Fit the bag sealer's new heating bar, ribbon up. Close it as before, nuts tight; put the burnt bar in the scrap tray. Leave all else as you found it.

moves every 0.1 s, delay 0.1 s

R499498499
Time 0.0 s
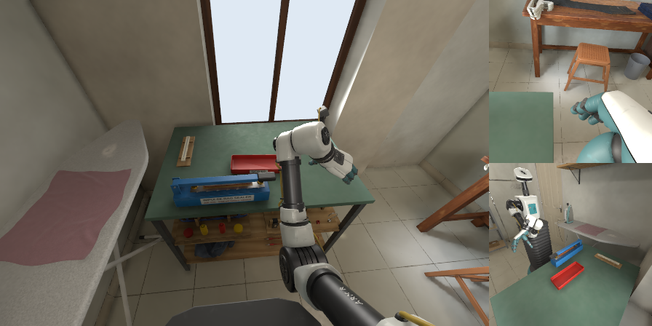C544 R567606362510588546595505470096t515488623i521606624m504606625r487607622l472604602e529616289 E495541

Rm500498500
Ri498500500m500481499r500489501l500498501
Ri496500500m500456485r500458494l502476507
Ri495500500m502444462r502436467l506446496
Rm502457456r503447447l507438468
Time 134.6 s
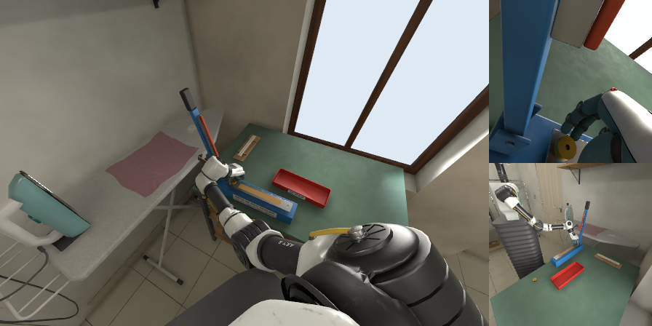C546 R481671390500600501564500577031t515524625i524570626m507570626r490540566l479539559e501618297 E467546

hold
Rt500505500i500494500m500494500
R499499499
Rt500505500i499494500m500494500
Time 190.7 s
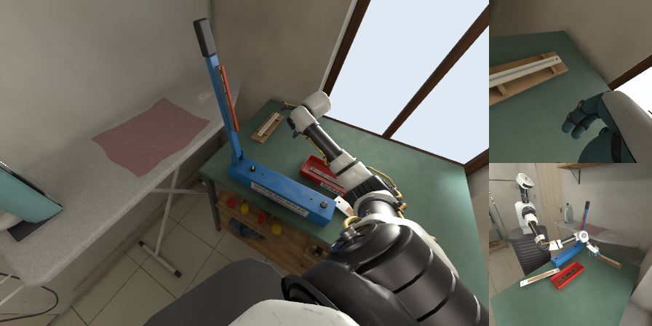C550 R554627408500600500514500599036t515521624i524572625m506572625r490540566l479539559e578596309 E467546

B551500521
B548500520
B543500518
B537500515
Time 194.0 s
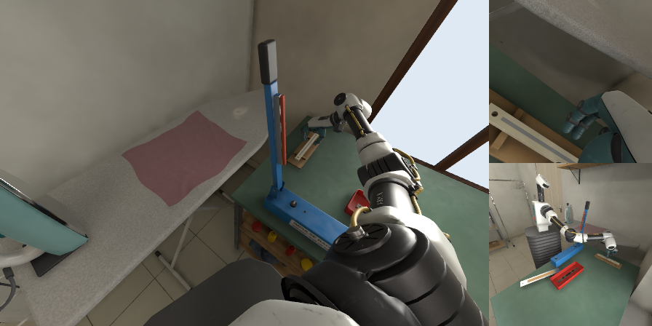C550 R574639407499600500421500561036t515521624i524572625m506572625r490540566l479539559e581582316 E467546

R498519499
R499511498
R499503497
hold
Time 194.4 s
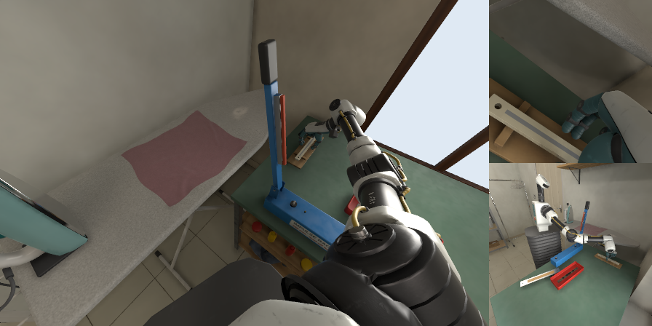C550 R574645407500600500421500561036t515521624i524572625m506572625r490540566l479539559e577585317 E467546

hold
hold
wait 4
Rt500505500i500496500m500495500
R499497498
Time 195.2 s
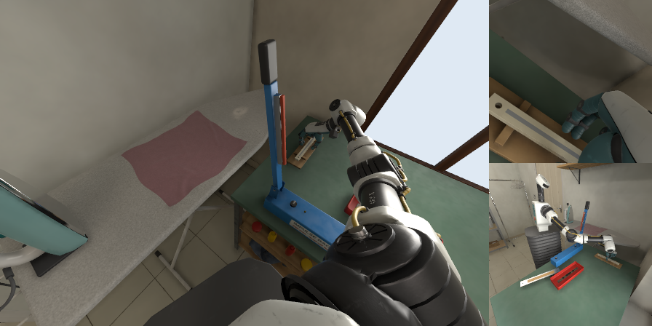C550 R574645407500600500421500561036t515521624i524572625m506572625r490540566l479539559e577585317 E467546

Ri500496500m500495500
Rt500504500i500496500m500495500
Rt500504500i500496500m500495500
Rt500504500i500496500m500495500
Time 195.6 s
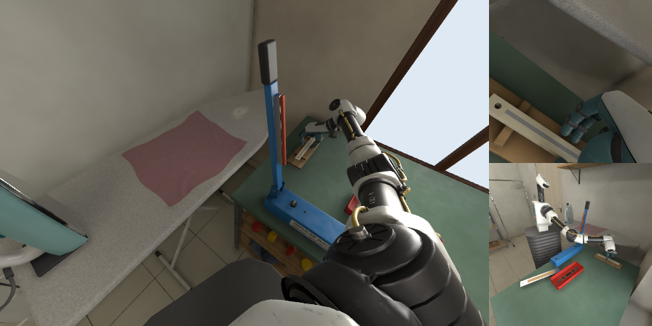C550 R574645407500600500421500561024t515527624i524566625m506566625r490540566l479539559e577585317 E467546

Rt500504500i500496500m500495500
Rt500504500i500496500m500495500
Rt500499500i500495500m500500499
Ri500495500m500501500
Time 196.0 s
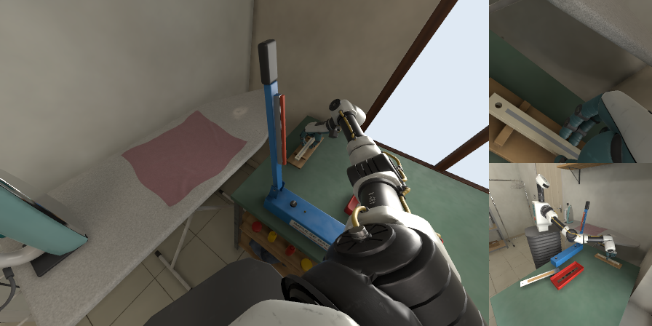C550 R574645407500600500421500561017t515529625i524562625m506561626r490540566l479539559e577585318 E467546

Rt500505499i500499500m500497499
Rt501512497i499498499m500494499r500500498l500501498
Rt501517495i499497498m500492497r500500497l500500497
Rt501515496i499495498
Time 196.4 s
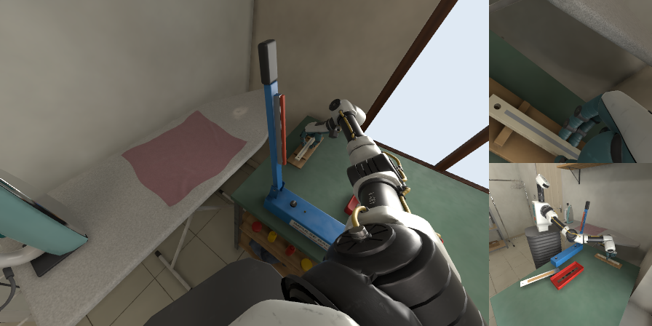C550 R574645407500600500421500561016t515530624i524561626m507561626r490541565l479539558e577585318 E467546

Ri499494498r500500497l500500498
Rr500500497l501501498
R499497497l501501498
Rr500500497l501501498
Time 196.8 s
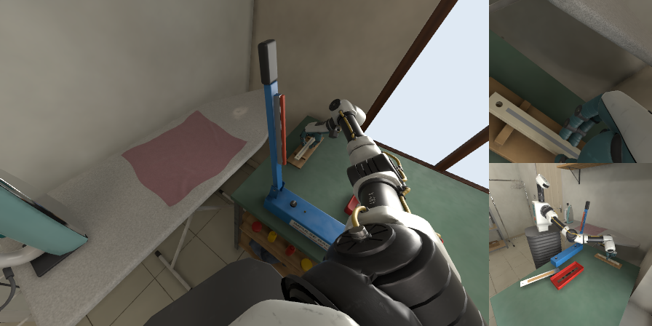C550 R574645407500600500421500561015t516531624i523561625m507561625r490540561l479540555e577585317 E467546

hold
Rr500501497l500500498
R499493498
R499488498l499500498
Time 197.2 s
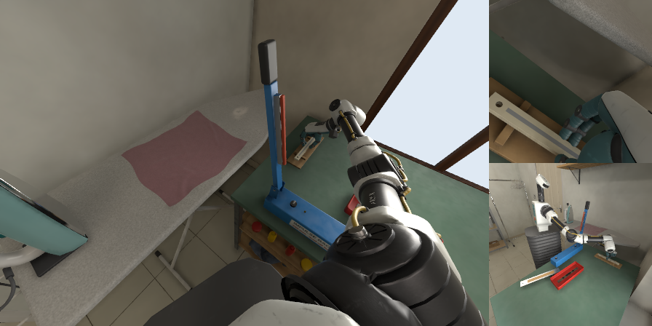C550 R574645407500600500421500561015t516531624i523561625m507561625r491541558l479540553e577585317 E467546

R499484497r499501498l500501499
R500485497
R499489497
Rr500501499l500501499
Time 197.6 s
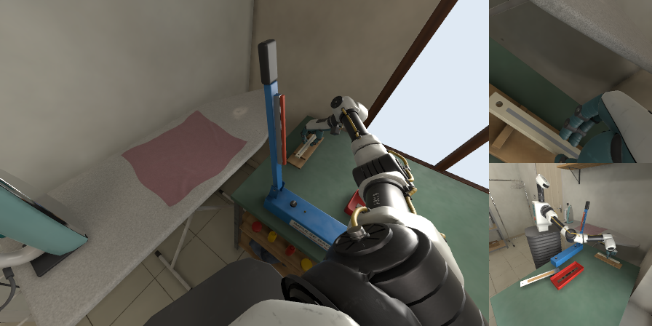C550 R574641407500600500421500561015t516531624i523561625m507561625r490542556l479541552e579584316 E467546

hold
hold
R500490500502502500500
R498482503504504501500
R493472510507509501500
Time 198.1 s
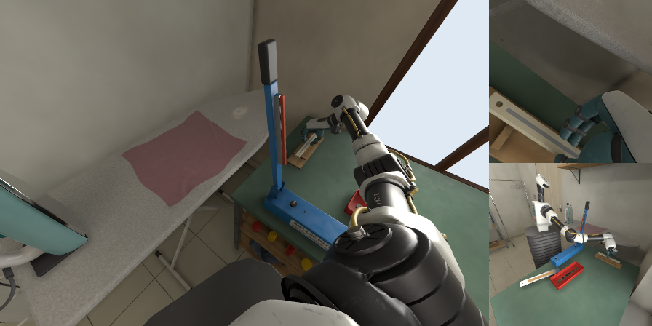C550 R574640407500600500421500562015t516531624i523561625m507561625r490543556l478542551e580583316 E467546

R485467516510514502500
R477463521514519502500
R470463521515522504500
R464466516514523505500
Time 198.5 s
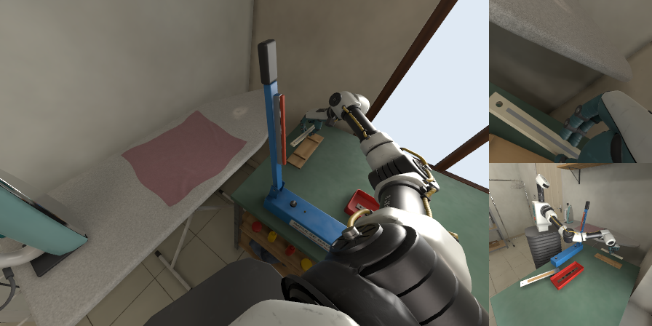C550 R569629414500599512433491573015t516531624i523561625m507561625r490543556l478542551e587580311 E467546

R461470511513523507500
R457474502510523507500
R452476494508524507500
R453482487506522506500
